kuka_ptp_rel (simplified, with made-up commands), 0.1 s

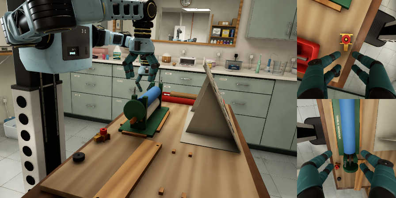R joints 101 34 -86 103 -79 96 -107, 444 -89 214, 1 1 -100, 100 -5 1, 66, tips 18 -41 131, 19 41 131, -19 41 131, -19 -41 131. L joints 84 85 -95 133 -96 79 -111, 349 287 73, 2 -7 -100, -94 -35 0, 26, tips 18 21 131, 19 -21 131, -19 -21 131, -19 21 131. Torso joints 655. Base. Camera 667 -779 340, -25 93 -28, 96 28 6

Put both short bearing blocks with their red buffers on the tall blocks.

R: PTP_REL {A1 -0.32, A2 4.91, A3 -0.22, A4 3.45, A5 -0.28, A6 -0.41, A7 -0.11}
R: GRIP(48.4)
R: SET_thumb({thumb_x 0.0, thumb_y 6.0, thumb_z 0.0})
R: SET_index({index_x 0.0, index_y -7.0, index_z 0.0})
R: SET_middle({middle_x 0.0, middle_y -6.0, middle_z 0.0})
R: SET_ring({ring_x 0.0, ring_y 6.0, ring_z 0.0})
L: PTP_REL {A1 -0.03, A2 0.00, A3 -0.03, A4 -0.01, A5 -0.04, A6 -0.05, A7 -0.01}
L: GRIP(25.2)
